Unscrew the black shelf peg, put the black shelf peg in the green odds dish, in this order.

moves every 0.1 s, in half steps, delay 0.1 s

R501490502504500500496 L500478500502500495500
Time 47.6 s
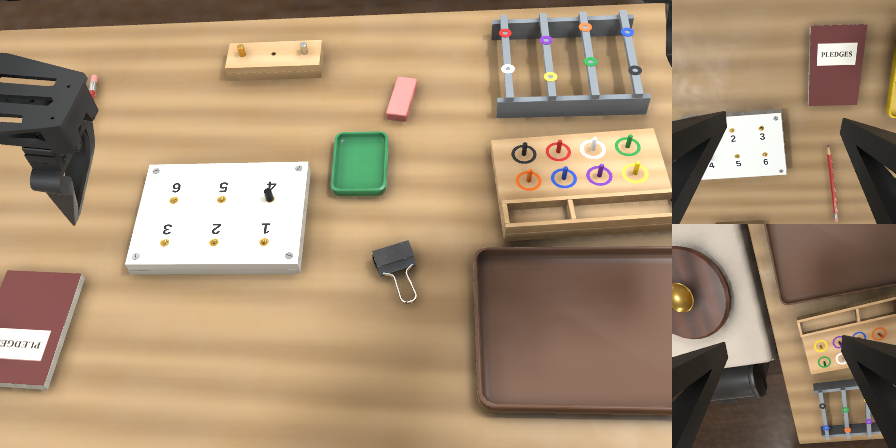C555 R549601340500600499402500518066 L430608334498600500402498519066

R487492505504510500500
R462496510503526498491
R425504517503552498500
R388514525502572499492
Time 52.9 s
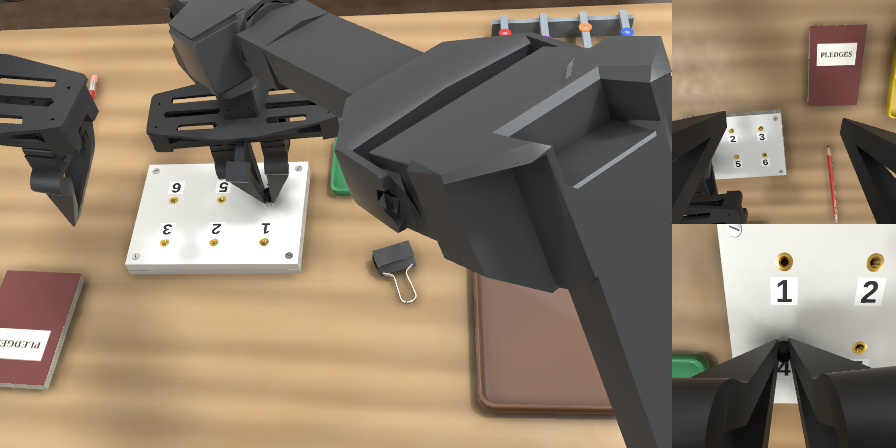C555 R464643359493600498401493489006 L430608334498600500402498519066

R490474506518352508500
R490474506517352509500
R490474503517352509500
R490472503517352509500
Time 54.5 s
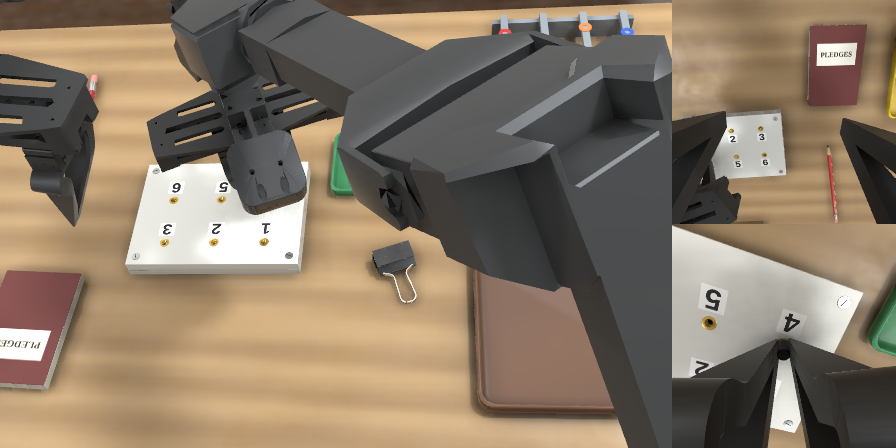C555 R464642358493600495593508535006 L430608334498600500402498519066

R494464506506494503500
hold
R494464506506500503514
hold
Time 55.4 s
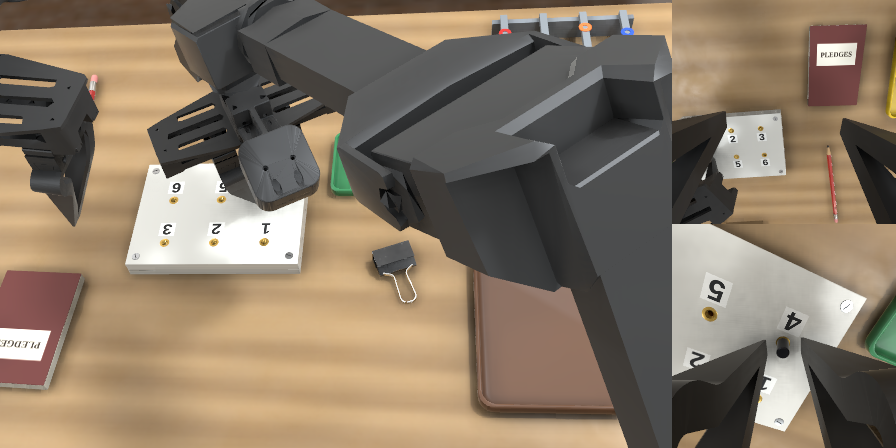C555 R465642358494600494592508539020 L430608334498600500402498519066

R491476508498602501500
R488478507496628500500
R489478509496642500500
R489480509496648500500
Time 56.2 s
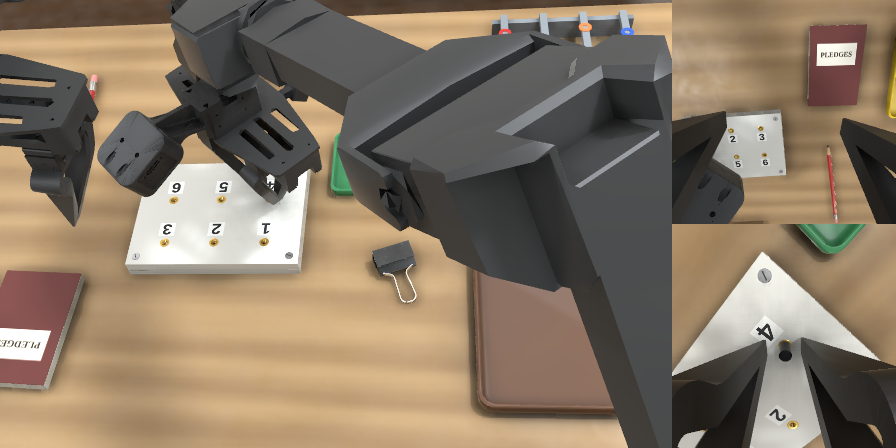C555 R464642359492600496557501418020 L430608334498600500402498519066

R493478508494648501500
R495478507493648499500
R496478509495648498500
R498476508495648498500
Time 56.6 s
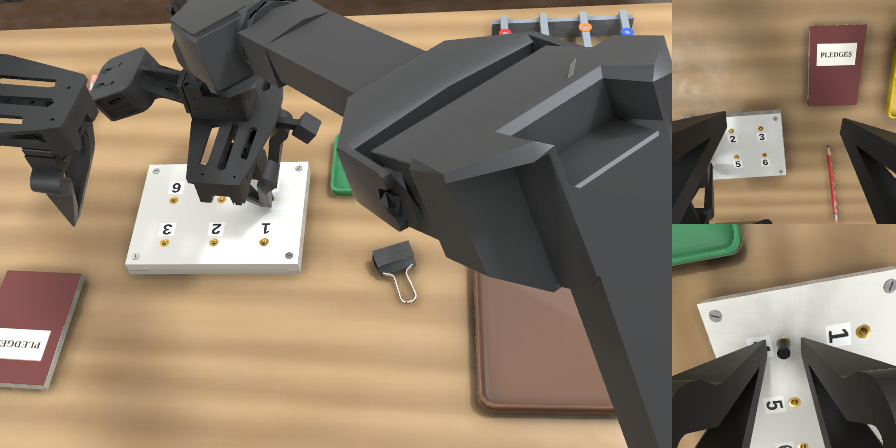C555 R463642359491600497472494404020 L430608334498600500402498519066

R498476508495648498500
R497476506493648499500
R497476506493648499500
R498476505493648499500
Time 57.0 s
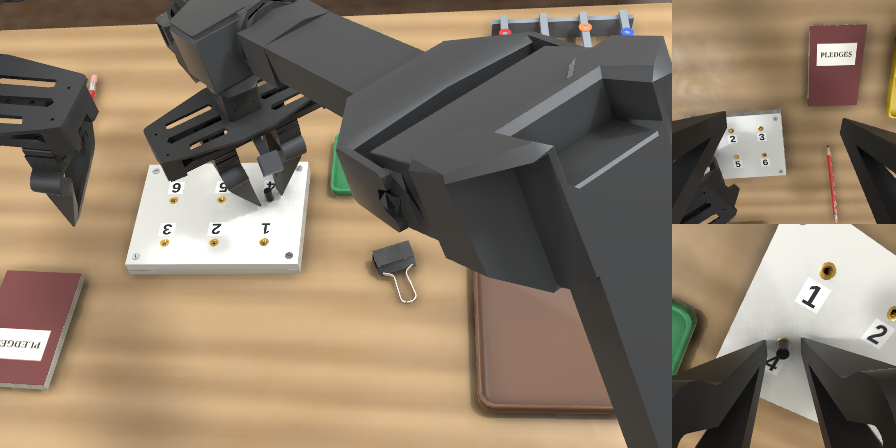C555 R464642360492600498408492462020 L430608334498600500402498519066

R498476505495646498500
R498476505495648498500
R498476504493648499500
R497476502493648499500
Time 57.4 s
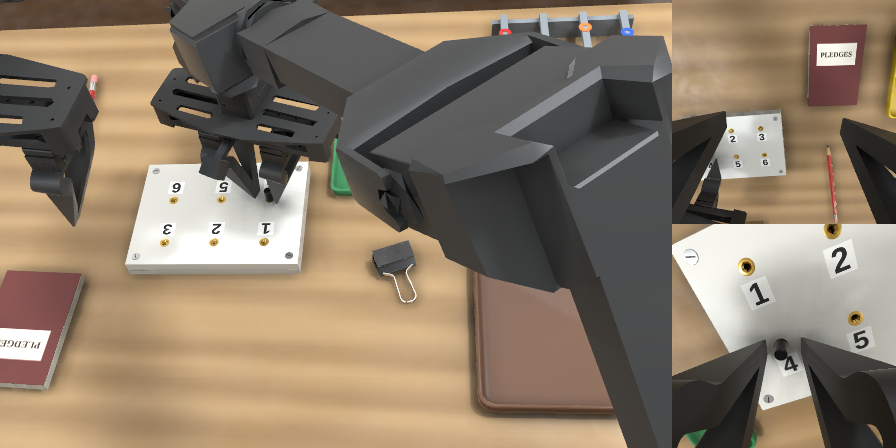C555 R464642360493600498412495548020 L430608334498600500402498519066

R496476500493646499500
R496476500493648499500
R496476500493648499500
R494476501493648499500
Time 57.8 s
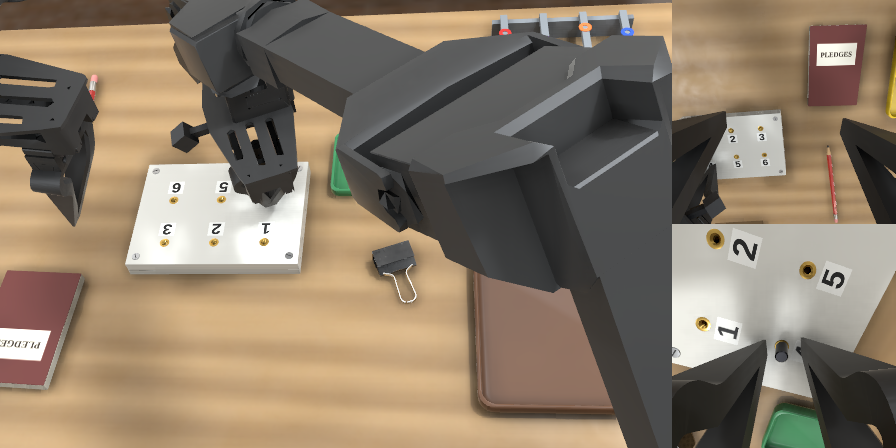C555 R465642359494600497481502598020 L430608334498600500402498519066

R493476499493642499500
R491476500493632499480
R492476502497598502500
R493476504499556503500
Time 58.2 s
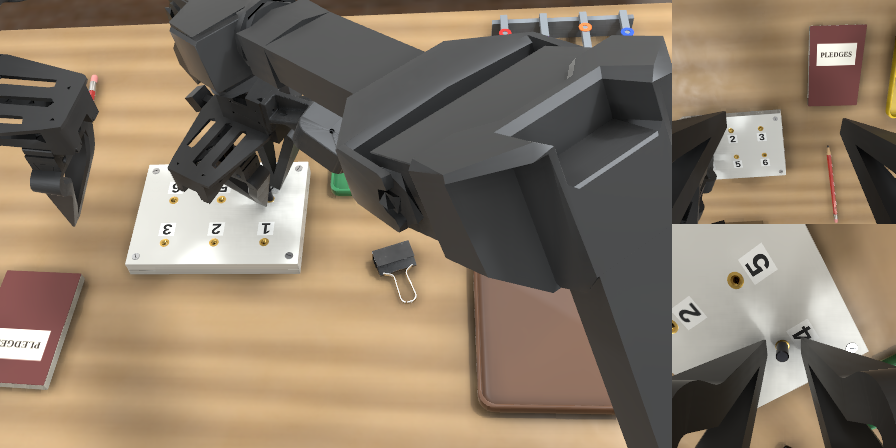C555 R465642359494600496562507579020 L430608334498600500402498519066

hold
hold
R494478506506478503500
R495478507509440504500
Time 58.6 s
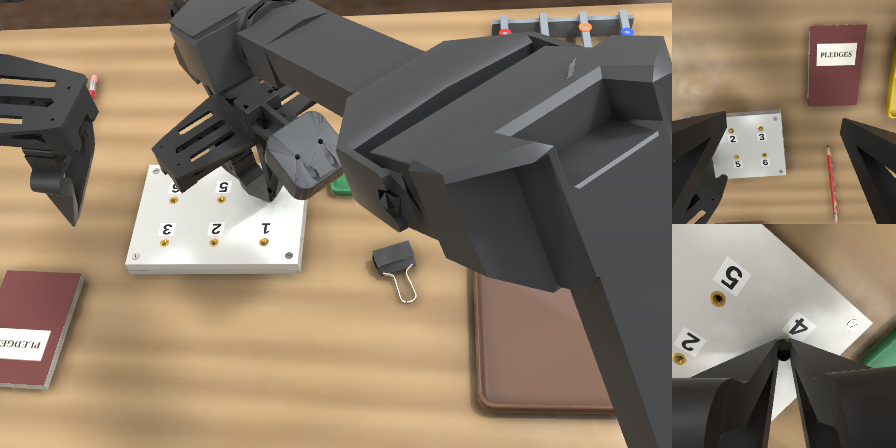C555 R465642358494600495578508562006 L430608334498600500402498519066

R495476507513396507500
R494476510515370506500
R494476510516356507500
R493476511517352506500
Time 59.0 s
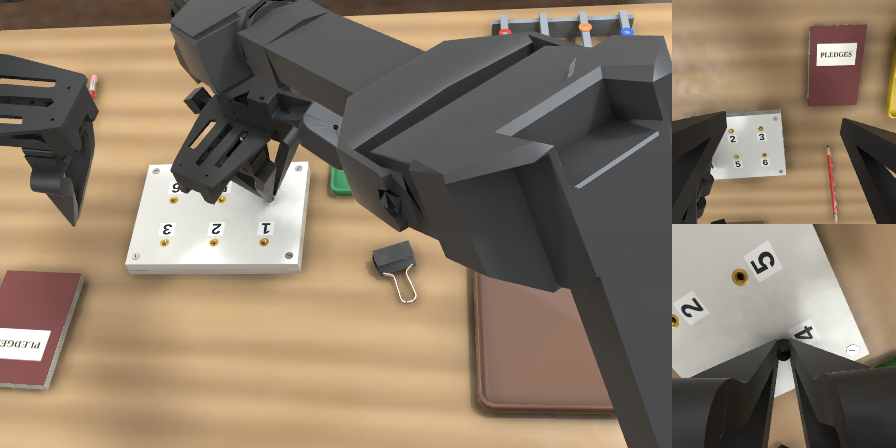C555 R465642359494600496541506591006 L430608334498600500402498519066

R493476511517350506500
R492476509517350506500
R490476510517350506500
R490476510517350506500
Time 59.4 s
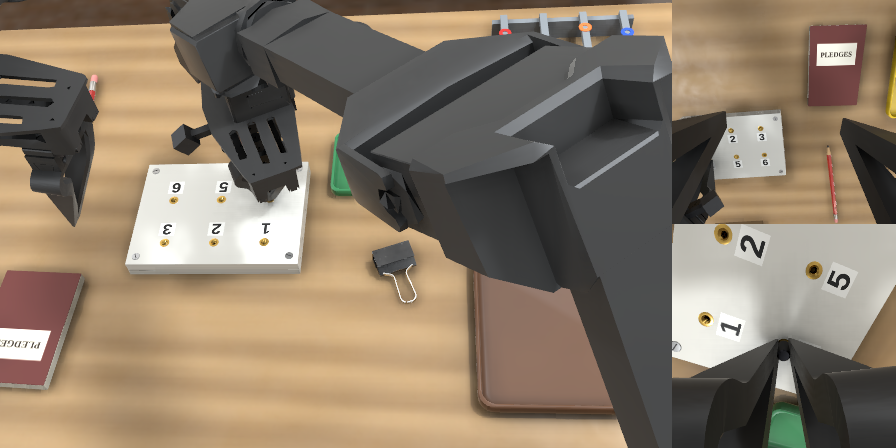C555 R465642359494600497456500590006 L430608334498600500402498519066

R490476510517352506500
R489476509517350506500
R491476508517350506500
R490476506516350507500
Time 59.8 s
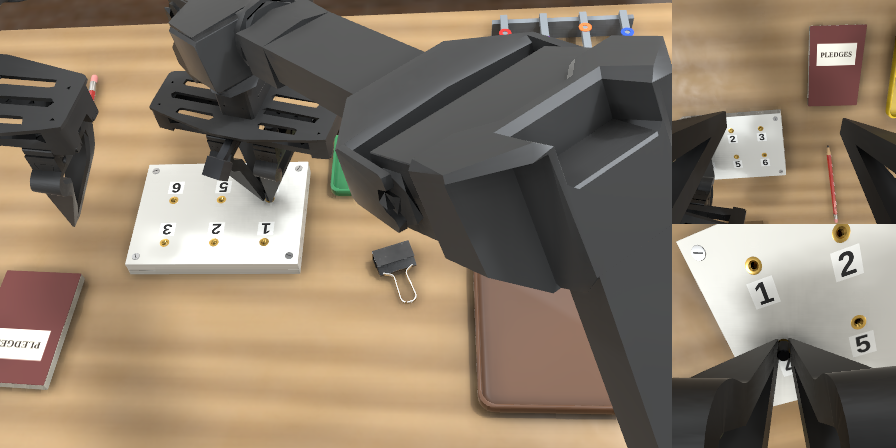C555 R464642360494600498403494522006 L430608334498600500402498519066

R490476506517352509500
R490476506517352509500
R490476503517352509500
R492476502517352509500
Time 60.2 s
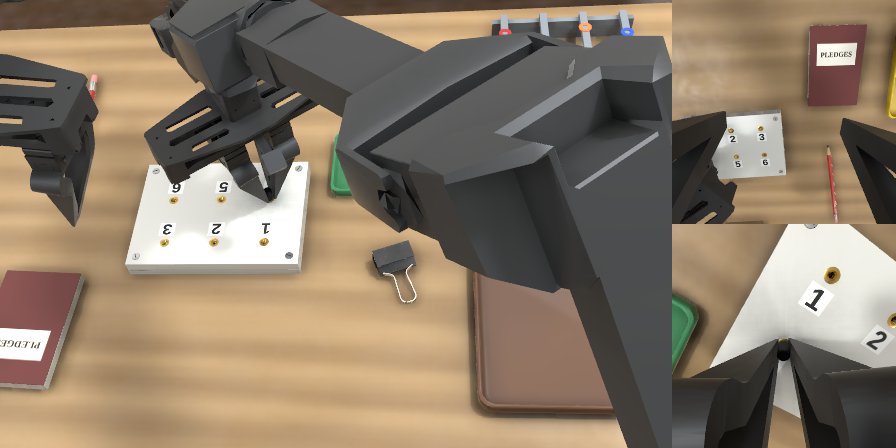C555 R464642359492600498422493438006 L430608334498600500402498519066

R492474502517352509500
R492472502516352507500
R494470501517352506500
R495468503516350507500
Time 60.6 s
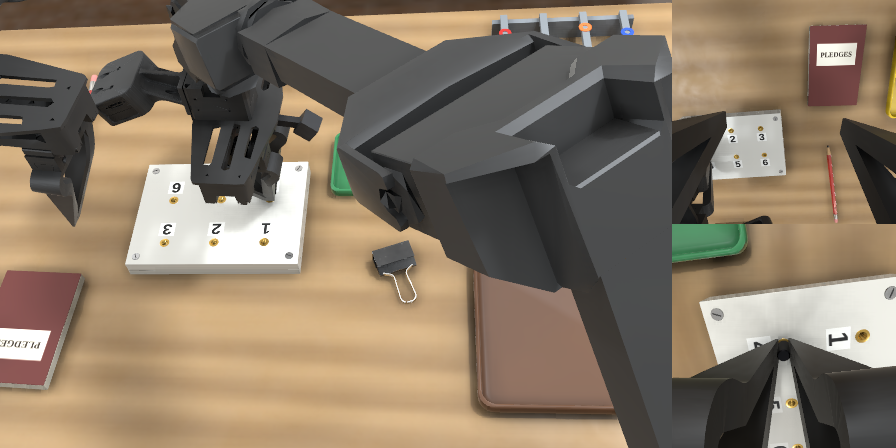C555 R464642359491600496498496400006 L430608334498600500402498519066

R495466503516350507500
R496464505516350507500
R496464505516352507500
R496464505517352509500
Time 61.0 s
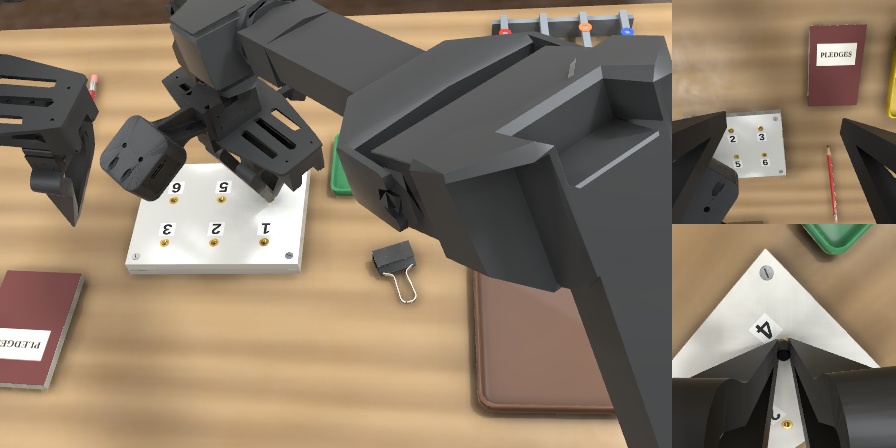C555 R464642358492600495577503436006 L430608334498600500402498519066

R497464506516356507500
R497464506516366507500
R495464507513398507500
R495464507510442506500
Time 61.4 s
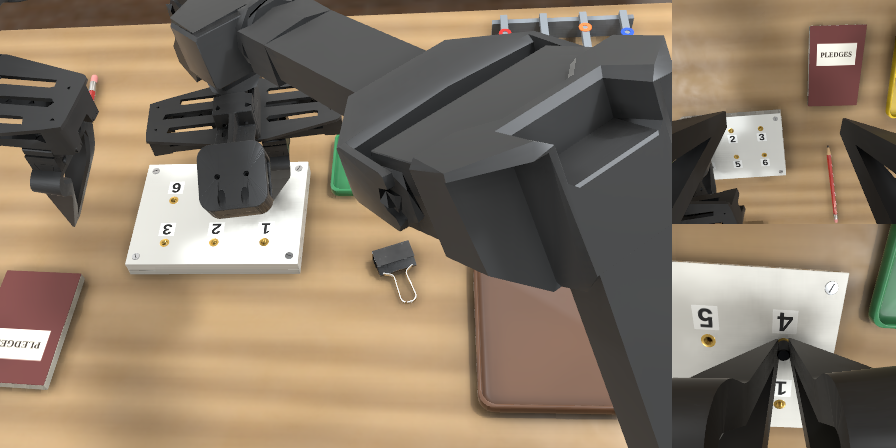C555 R464642358493600494599508515006 L430608334498600500402498519066

hold
R493464508506494503500
hold
R492464507506498503514
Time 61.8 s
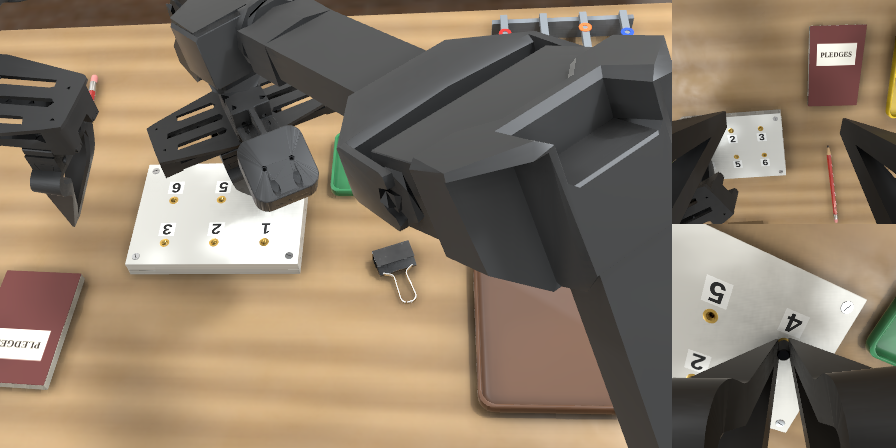C555 R465642358493600494592508539006 L430608334498600500402498519066

hold
hold
hold
hold
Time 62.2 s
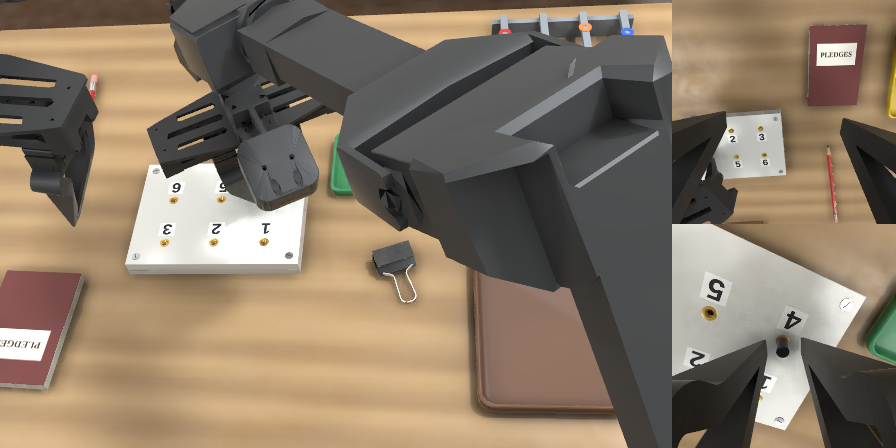C555 R465642358494600494592508539020 L430608334498600500402498519066

R492468509505522504500
R489472509504562502500
R489476509498604501500
R489478509498630501500
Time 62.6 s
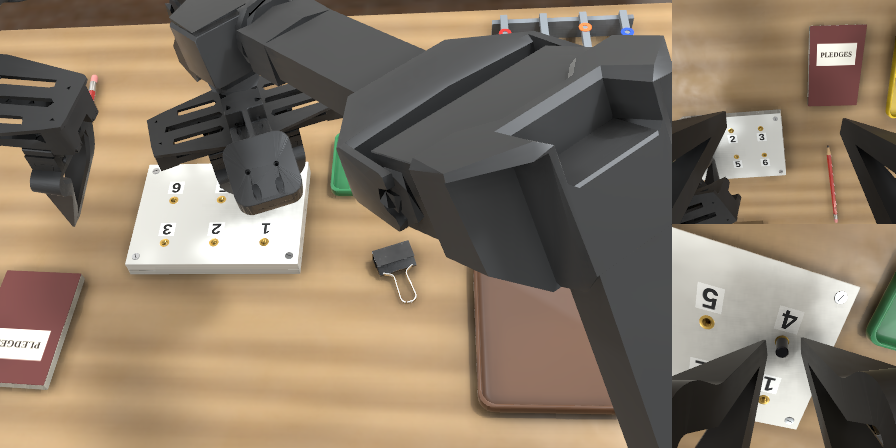C555 R465642358494600494599507511020 L430608334498600500402498519066

R488478507496640500500
R488478507494646501500
R490478506493648499500
R490478506493648499500
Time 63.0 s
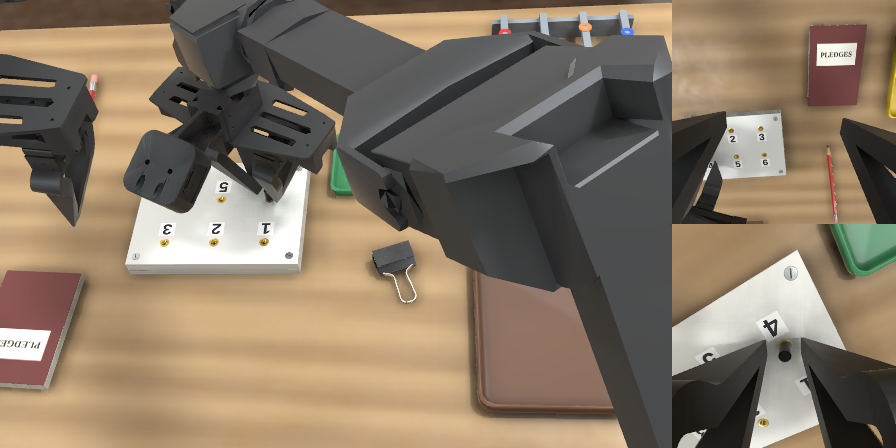C555 R464642359492600495581504441020 L430608334498600500402498519066

R492478507493650499500
R492478509493648499500
R493478508493648499500
R493478508495648498500
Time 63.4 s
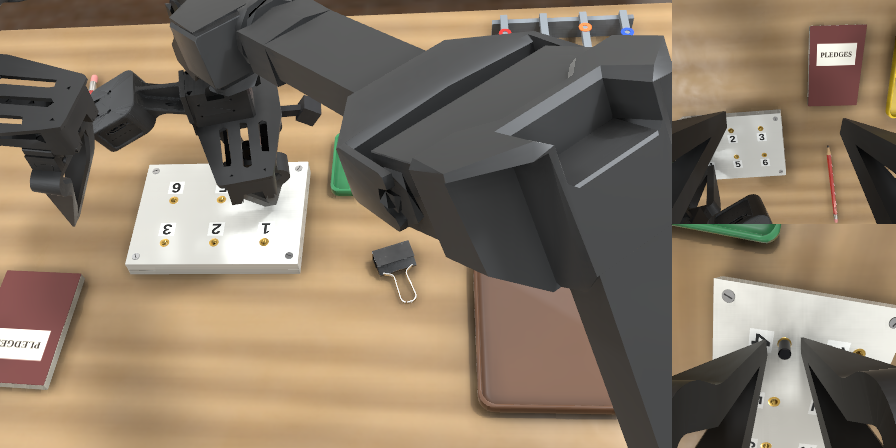C555 R463642359491600496494495400020 L430608334498600500402498519066

R496478509495648498500
R496478509495648498500
R498478508495648498500
R498478508495648498500
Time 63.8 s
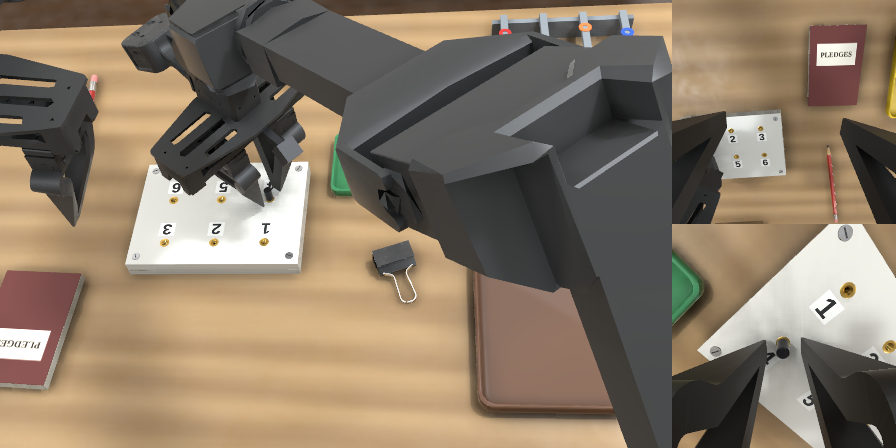C555 R464642360492600497426492434020 L430608334498600500402498519066

R498478505495648498500
R498478505495648498500
R498478504493646499500
R498478504493648499500
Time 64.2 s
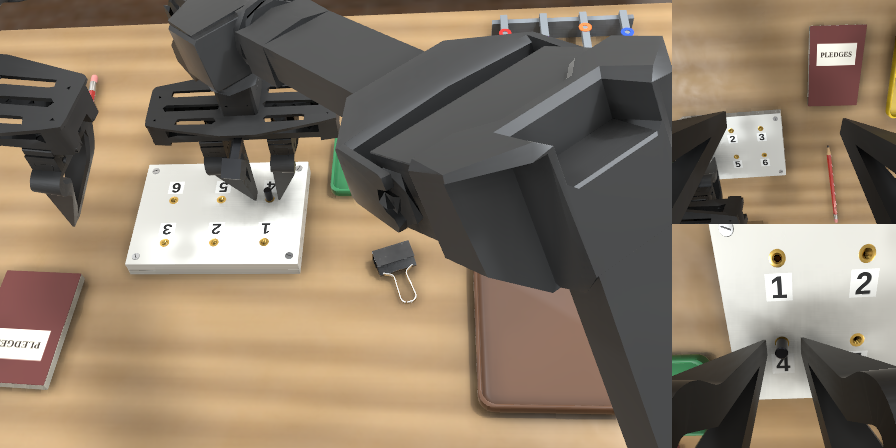C555 R464642360493600498402494516020 L430608334498600500402498519066

R498478501493648499500
R498478501493648499500
R498478501493648499500
R498478501492648498500
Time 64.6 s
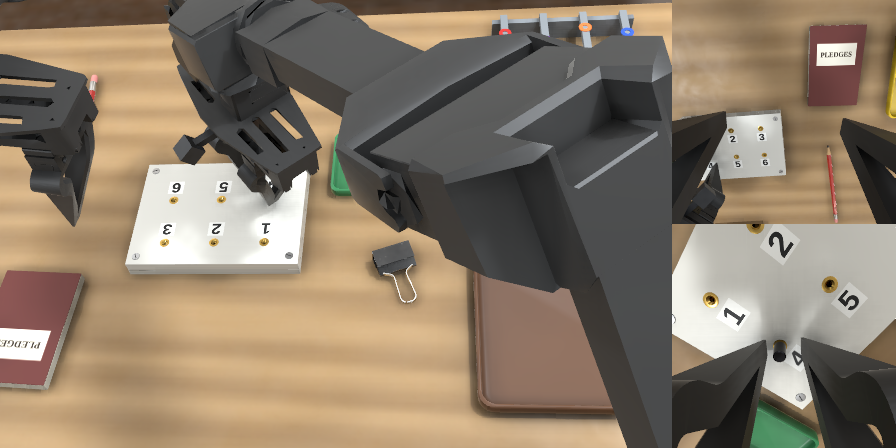C555 R464642360494600497460500592020 L430608334498600500402498519066

R497478499492648498500
R496478500492648498500
R494478501493642499500
R492478502494632501480
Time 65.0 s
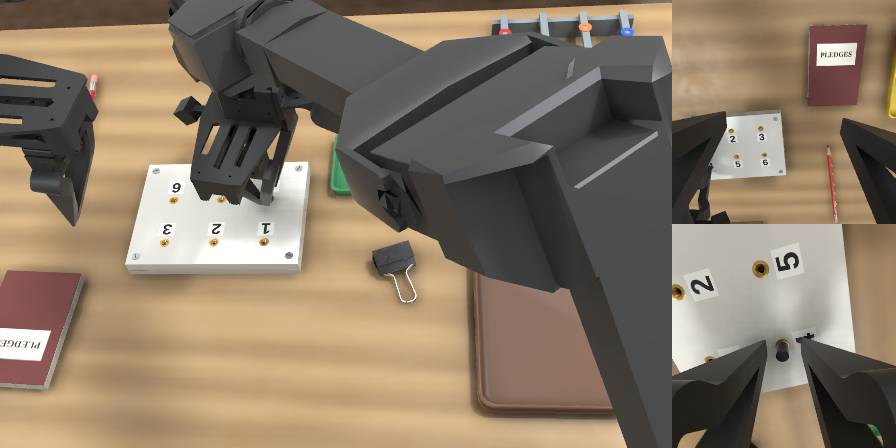C555 R465642359495600496545506589020 L430608334498600500402498519066

R492478502497600502500
R493478504499558503500
R496478505
hold
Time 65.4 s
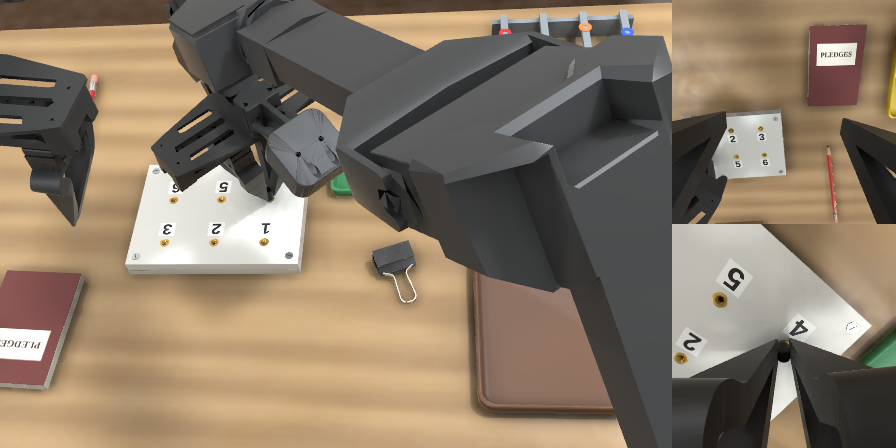C555 R464642359494600495578508562006 L430608334498600500402498519066

R496478505506476503500
R496478505509438504500
R497478506512396505500
R497478506515370506500
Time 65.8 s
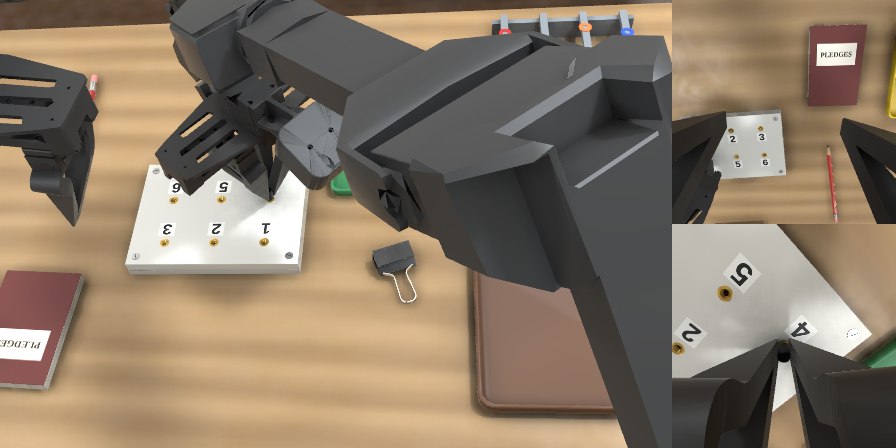C555 R465642359494600495565508576006 L430608334498600500402498519066

R498478508515356506500
R496478509517352506500
R496478509517350506500
R494478510517350506500
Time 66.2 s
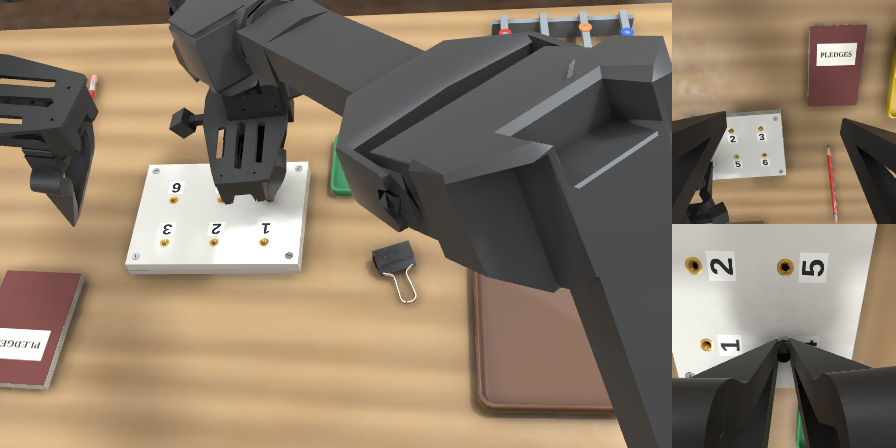C555 R465642359494600496487503599006 L430608334498600500402498519066

R494478510517352506500
R493478511517352506500
R493478511517350506500
R492478509518350508500
